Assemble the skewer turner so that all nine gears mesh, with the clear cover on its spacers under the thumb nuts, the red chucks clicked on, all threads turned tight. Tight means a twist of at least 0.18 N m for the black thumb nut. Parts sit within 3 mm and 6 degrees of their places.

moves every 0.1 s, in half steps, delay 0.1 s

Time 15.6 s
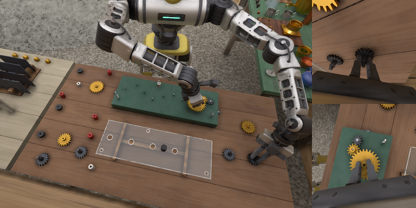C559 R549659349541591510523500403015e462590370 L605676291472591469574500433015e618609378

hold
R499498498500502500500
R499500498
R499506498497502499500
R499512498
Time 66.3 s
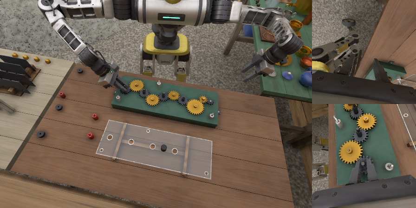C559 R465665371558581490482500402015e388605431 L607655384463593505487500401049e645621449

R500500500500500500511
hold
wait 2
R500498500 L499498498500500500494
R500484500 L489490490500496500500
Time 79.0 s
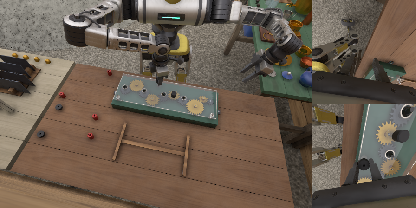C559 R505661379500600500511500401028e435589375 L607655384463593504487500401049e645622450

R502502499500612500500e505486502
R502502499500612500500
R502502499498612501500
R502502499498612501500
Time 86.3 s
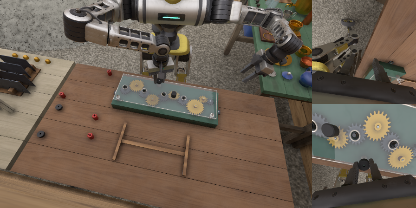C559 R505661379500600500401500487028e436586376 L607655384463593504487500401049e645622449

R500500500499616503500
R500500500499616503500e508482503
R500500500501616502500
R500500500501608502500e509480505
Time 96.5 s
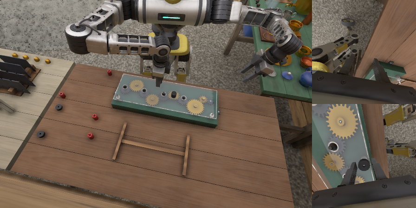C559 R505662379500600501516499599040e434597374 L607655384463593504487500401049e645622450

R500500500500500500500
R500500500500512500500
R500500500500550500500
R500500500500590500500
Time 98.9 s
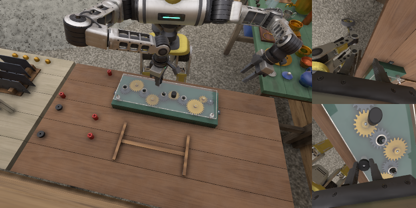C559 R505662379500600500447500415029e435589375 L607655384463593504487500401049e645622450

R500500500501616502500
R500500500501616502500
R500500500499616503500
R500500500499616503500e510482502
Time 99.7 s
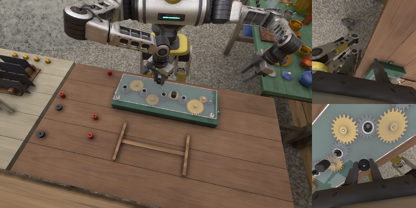C559 R505662379500600500427500568029e437584376 L607655384463593504487500401049e645622449

R500500500501568502500
R500500500501524502511
R500500500501502502500
R500500500501488502500
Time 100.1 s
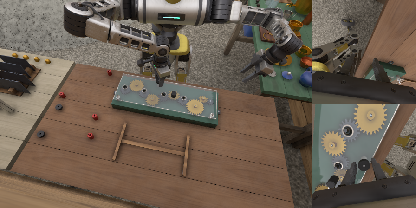C559 R505662379500600500461499592040e438581376 L607655384463593504487500401049e645622450

R500500500502448499500
R500502500502408499500
R500502500500392500500
R500500500500390500500
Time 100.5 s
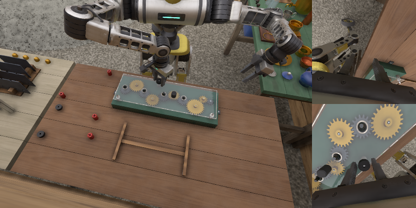C559 R505662379499600501422499563040e438583376 L607655384463593504487500401049e645622450

R500500500499388498500e496508500
R500500500499388498500
R500498500500390500500
R500500500502390499500
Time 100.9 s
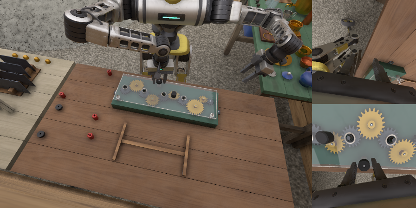C559 R505662379500600500401500483040e437586375 L607655384463593504487500401049e645622450

R500500500502388499500
R500500500500388500500e499508498
R500500500500388500500
R500500500500388500500
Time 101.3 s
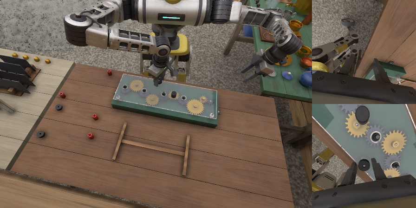C559 R505662379499600500448500415040e436589375 L607655384463593504487500401049e645622449

R500500500500390500500
R500500500502390499500e497506499
R500500500502388499500
R500500500499388498500
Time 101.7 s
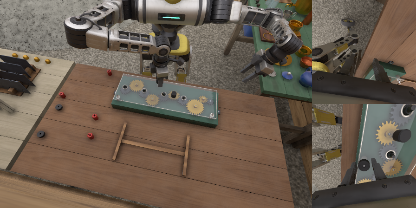C559 R505662379499600501530501405040e435591374 L607655384463593504487500401049e645622449

R500502500499388498500
R500500500502390499500e496506500
R500500500502390499500
R500500500500388500500
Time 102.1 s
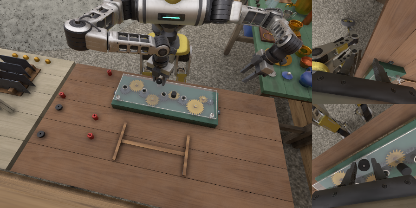C559 R505662379500600501592500460040e435593374 L607655384463593504487500401049e645622450

R500500500500388500500
R500500500500396500500e502502499
R500500500500436500500
R500500500500478500460
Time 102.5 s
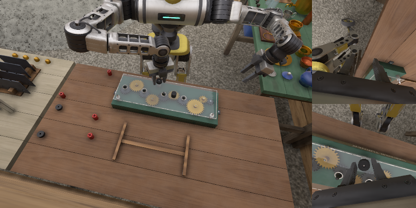C559 R505662379500600501593500536040e434595374 L607655384463593504487500401049e645622450

R500500500500500500500
R500500500500512500500
R500500500500548500500
R500500500500584500500
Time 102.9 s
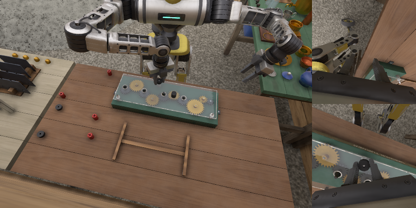C559 R505662379500600501595500532029e434595374 L607655384463593504487500401049e645622450

R500500500500602500500
R500500500498608501500e503488501
R500500500499608503500
R500500500501608502500
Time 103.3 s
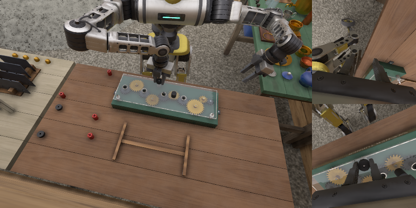C559 R505662379500600500590500456029e434594374 L607655384463593504487500401049e645622450

R500500500500610500500e505488502
R500500500501610502500
R500500500501608502500
R500500500501608502500
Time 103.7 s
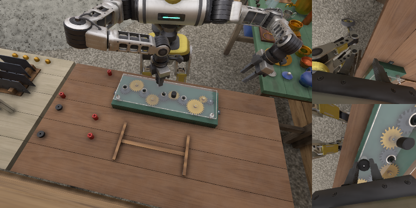C559 R505662379500600500528500404029e435591375 L607655384463593504487500401049e645622450

R500500500501608502500
R500500500500608500500e505486502
R500500500500610500500
R500500500501610502500
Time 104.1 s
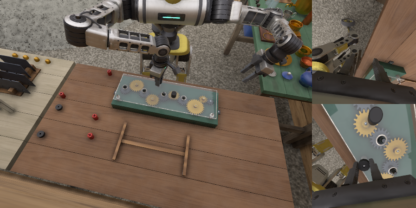C559 R505662379500600500448500415029e436590375 L607655384463593504487500401049e645622450

R500500500499608503500
R500500500499608503500e505484502
R500500500499608503500
R500500500499602503500
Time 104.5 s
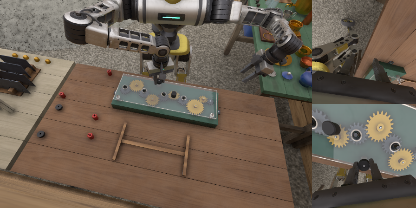C559 R505662379500600501402500481029e436587375 L607655384463593504487500401049e645622450

R500500500499564503500
R500500500501524502500
hold
hold
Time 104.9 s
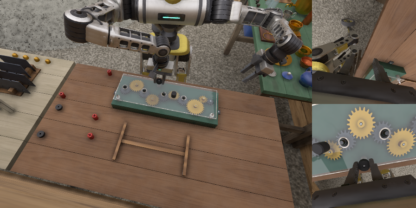C559 R505662379500600501402499518029e437586375 L607655384463593504487500401049e645622450

R500500500500502500511
hold
hold
hold
R500490500
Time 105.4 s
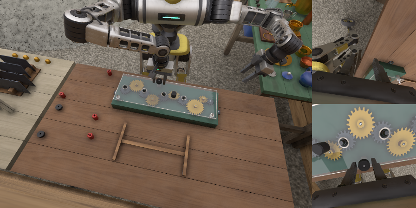C559 R505662379500600501402500519040e437586375 L607655384463593504487500401049e645622450

R499474498
R481466487496482500500
R451468468489450501500
R430478460484426499500e420498542
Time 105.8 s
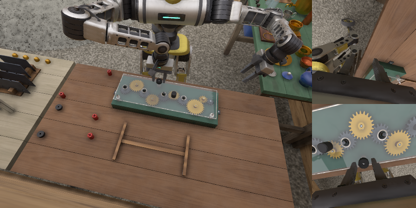C559 R504658378500600499401500513040e434584377 L607655384463593504487500401049e645622450

R422486466483416497500e405508556
R422492480484412494500e396526570
R422498490485412492500e396534585
R426500502486414489500
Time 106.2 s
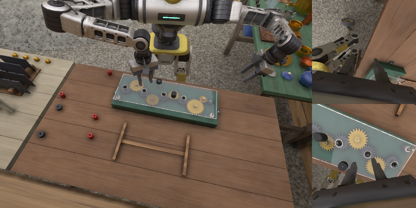C559 R487654371506599489411500454040e414586389 L607655384463593504487500401049e645622450

R431500513488418488500
R433502523491420486500
R434504529493422486500
R436506537495424485500
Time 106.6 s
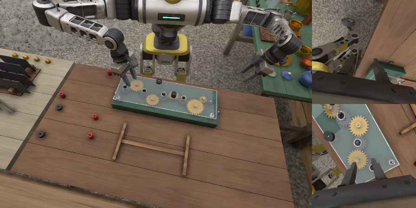C559 R471654373524596489456501410040e394597413 L607655384463593504487500401049e645622450

R436508546497422484500
R434512556501420484500
R429516569504418485500
R424520583506414484500
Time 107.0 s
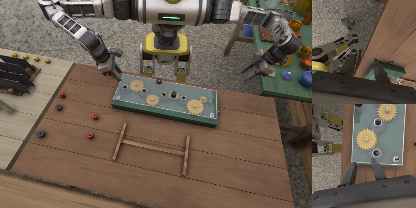C559 R457656384538592506513501401040e388605434 L607655384463593504487500401049e645622450

R429528587508420485500
R438534583508432489500
R459534562506452493500
R478530533504474498500
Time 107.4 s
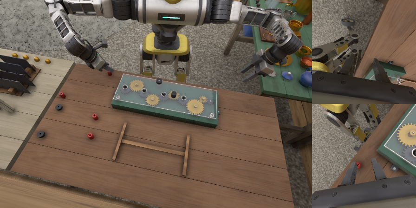C559 R441662402538587533565500424040e388609448 L607655384463593504487500401049e645622450

R491520513503490501500
hold
hold
hold
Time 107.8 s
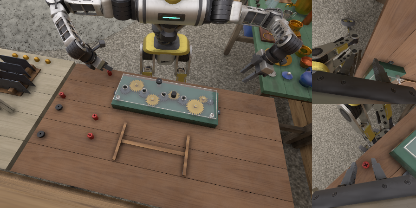C559 R439666407535585539574501432040e388609449 L607655384463593504487500401049e645622450

R500518496
R500536496
R499542498
R500540500497498499500
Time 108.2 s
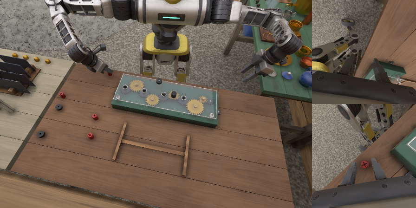C559 R439671406534586539574501432040e388609448 L607655384463593504487500401049e645622450

R500530500
R500518500
R500508500
R500502500500502500460
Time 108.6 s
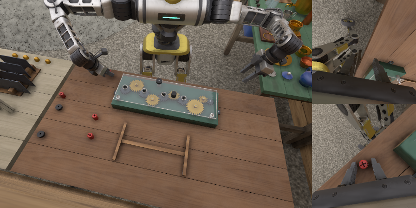C559 R439677406535586538574500433040e387609446 L607655384463593504487500401049e645622449

hold
hold
hold
R500496500
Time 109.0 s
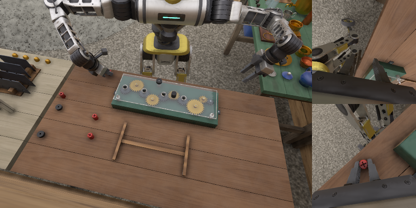C559 R439677406535586538574500432021e387609446 L607655384463593504487500401049e645622450

R501480497
R506460490500504500500
R529438464500522500500
R554424432500540500500
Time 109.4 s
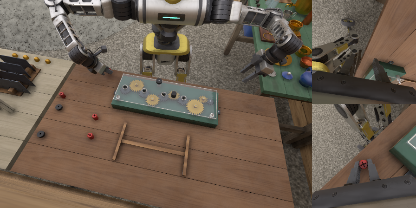C559 R440671404536586536571500430021e388608447 L607655384463593504487500401049e645622449

R571426411500552500500
R576438399502558499500e504478425 Le501500502
R578454399501558497500e510472422
R571470407499554498500e515470429
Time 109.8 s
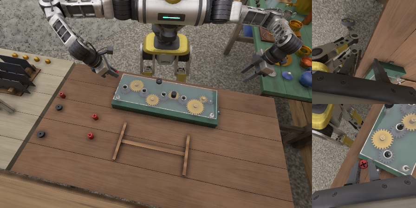C559 R456656384547586520538501408021e388606434 L607655384463593504487500401049e645622450

R550494434500540500500e509482454
R526512461498524501500e507498472
R510514484e502504490
R503506496
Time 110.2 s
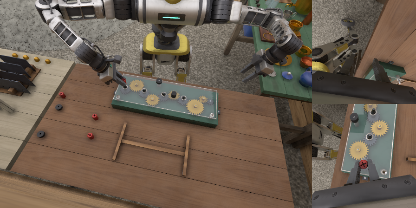C559 R465655372551586507514500401021e390602422 L607655384463593504487500401049e645622450

hold
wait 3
R498502501
hold
hold
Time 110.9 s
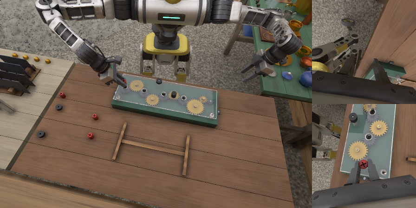C559 R465655371551586507514500401021e390602422 L607655384463593504487500401049e645622450

hold
R500506500
R498514501501500497500
R498522501
R500524500
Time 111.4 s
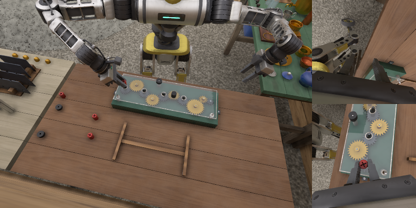C559 R465657372551586507514500401021e390602422 L607655384463593504487500401049e645622450

R503520501
R504516500
R504522500
R505526502
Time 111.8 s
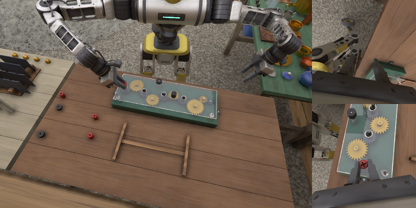C559 R465660372552585507514500401021e390603422 L607655384463593504487499401049e645622450

hold
hold
R503516501
R501506502501500502500
R500500500
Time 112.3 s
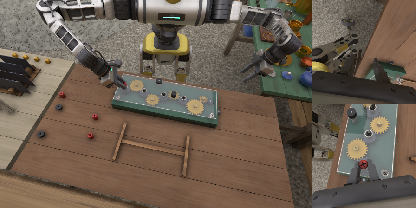C559 R465660372552585507514500401021e390603422 L607656384463593504487500401049e645622450

R500494500
hold
R500496500
hold
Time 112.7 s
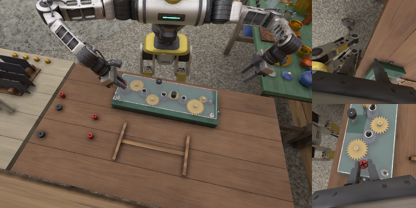C559 R465659372551586507514500401021e390603422 L607655384463593504487500401049e645622449

hold
hold
hold
R500502500500500500511
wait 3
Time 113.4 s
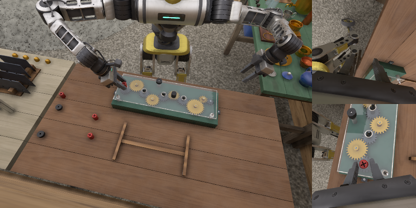C559 R465659372551586507514500401032e390603422 L607655384463593504487500401049e645622450

R500498500
R500484500
R494466501500502500500
R458462500501506502500
R420468496499510503506
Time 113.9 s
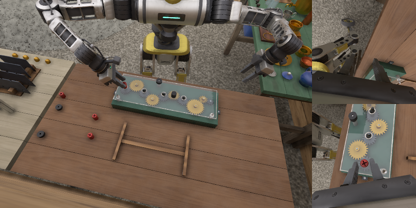C559 R463654372551586507513500401032e390603423 L607655384463593504487500401049e645622450

R393484493499514503500
R379498493500516504500
R375508493501516506500
R375512493501516506500
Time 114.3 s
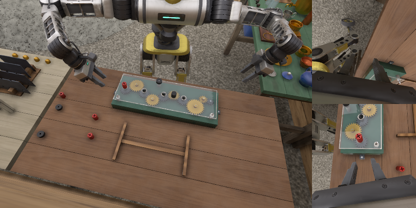C559 R439651370549587500501500400038e388605437 L607655384463593504487500401049e645622450

R373518494501516506500
R373522494501516506500
R375526493501516506500
R379530493501514506500
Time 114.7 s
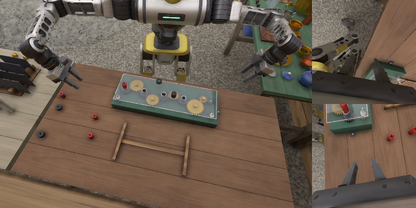C559 R411655369546589495489500401038e387607444 L607655384463593504487500401049e645622450

R388538493503514505500
R404544495502512504500
R438542496500508504500
R470534497
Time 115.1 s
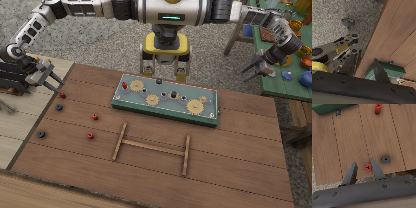C559 R388663368543590492479501402038e387607441 L607655384463593504487500401049e645622450

R490518498
R497506499
hold
hold
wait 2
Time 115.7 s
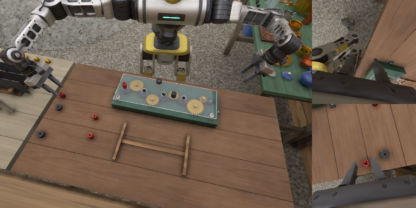C559 R386667368542590491479500402038e387607440 L607655384463593504487500401049e645622450

R502500499
hold
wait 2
R499516498
R498532496
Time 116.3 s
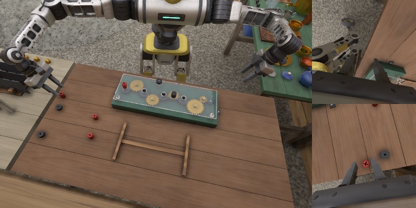C559 R386667368542590491479500402038e387607440 L607655384463593504487500401049e645622450

R498540496
R499538498
R500528500
R500518500
